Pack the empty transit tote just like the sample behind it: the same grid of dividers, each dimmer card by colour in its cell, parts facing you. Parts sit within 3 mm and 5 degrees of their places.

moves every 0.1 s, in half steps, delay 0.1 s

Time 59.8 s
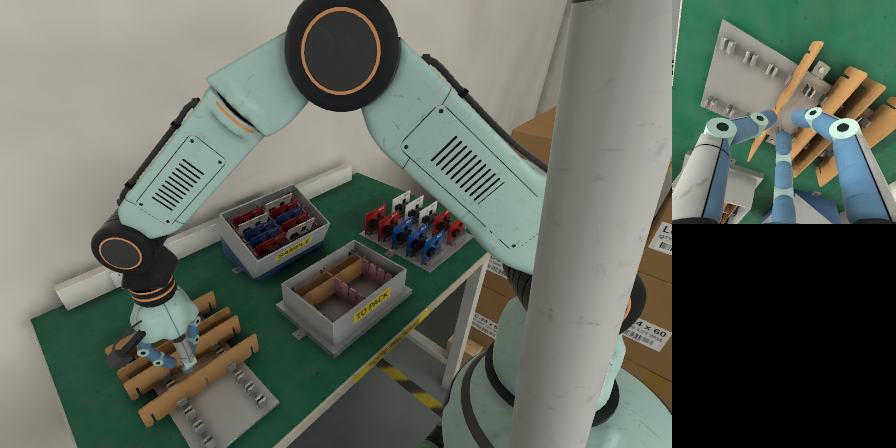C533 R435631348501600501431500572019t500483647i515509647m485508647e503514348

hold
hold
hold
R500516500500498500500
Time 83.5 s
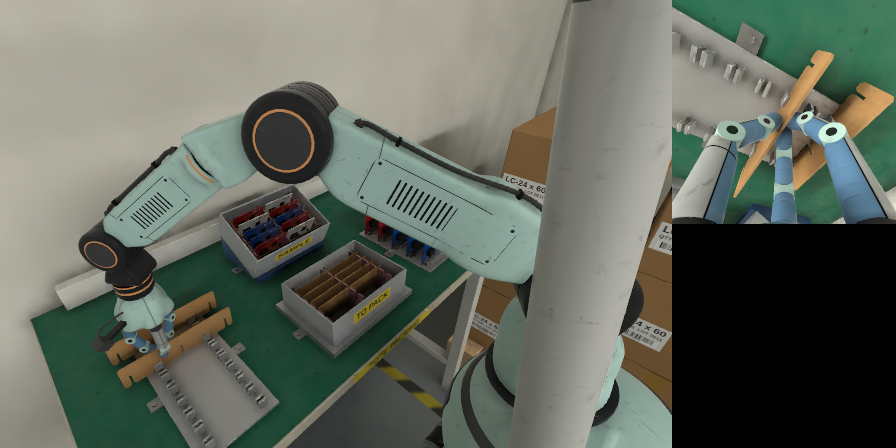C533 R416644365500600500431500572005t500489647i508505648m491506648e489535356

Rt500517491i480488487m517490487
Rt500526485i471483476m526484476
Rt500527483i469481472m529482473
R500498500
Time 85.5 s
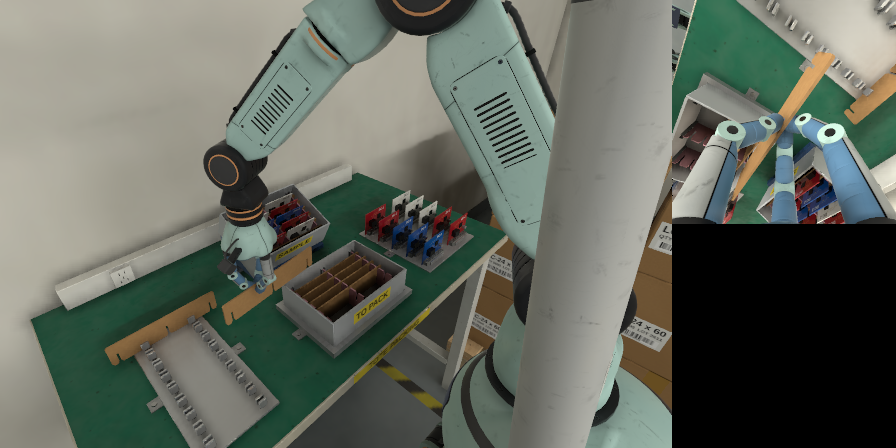C533 R466618381499600499423500564000t500491646i505504646m495504646e527497360

R605500533501494498500
R602502534498494499500
R602512534498494499500
R597522531501494498500
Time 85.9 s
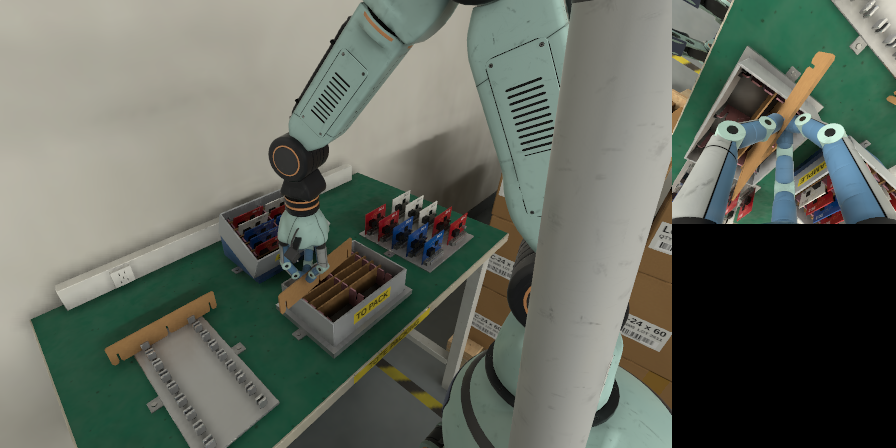C533 R489618388499600499420500560000t500491646i505504646m495504646e540491360

R576528524501494498500
R550526517
R525516509
hold
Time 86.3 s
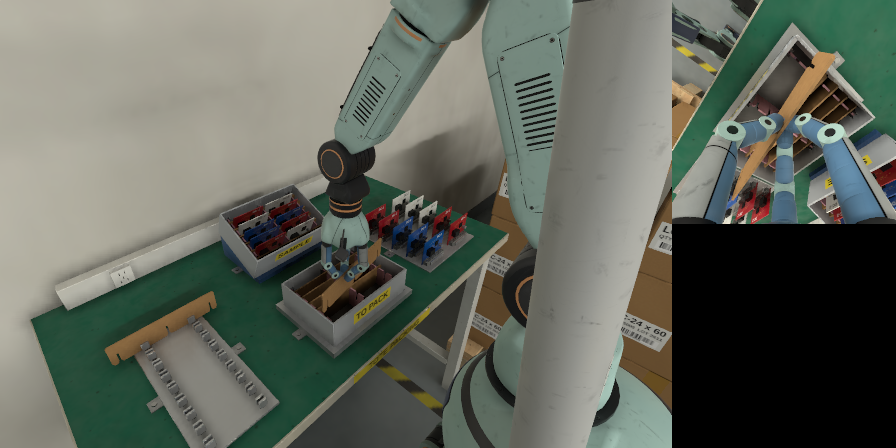C533 R505624394499600498418500557000t500491646i505504646m495504646e545490362

hold
R500500500501500498500
hold
hold
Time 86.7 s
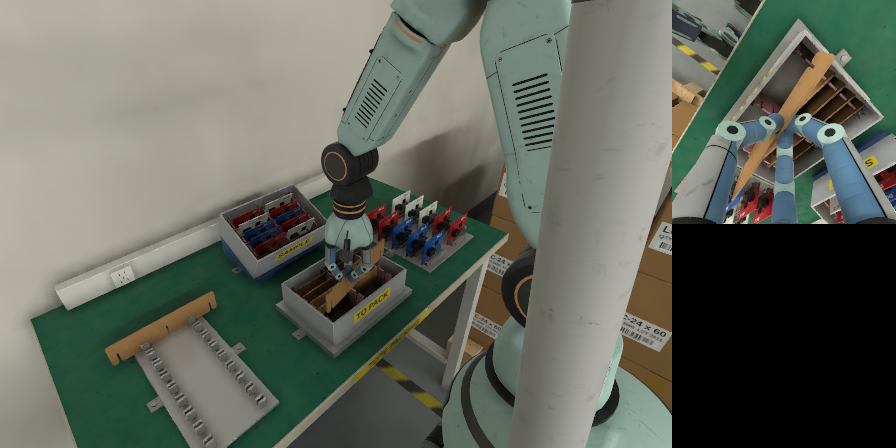C533 R506624394500600499418500557000t500491646i505504646m495504646e544490362

R500506500498498499500
R502512501497496498500
R501516503
R499516502
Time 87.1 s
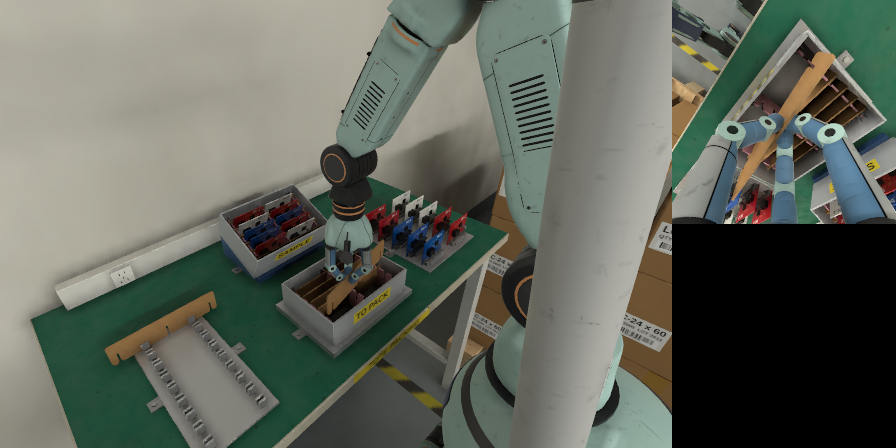C533 R507625394500600498417502556000t500491646i505504646m495504646e543491363

R496514503499512502500
R495512504499524502500
R494510506500526500500
R494508506500522500500
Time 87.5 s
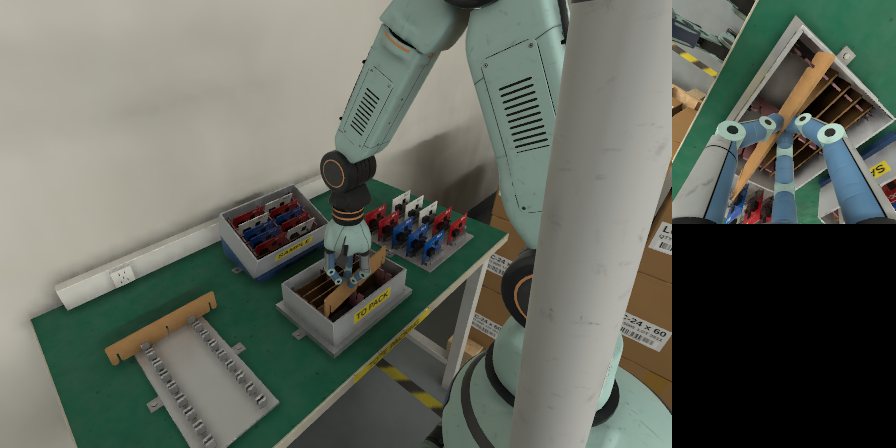C533 R506629395500600497422502563000t500491646i505504646m495504646e541493366

R496510503500514500500
R500514500
R500516500
R500520500
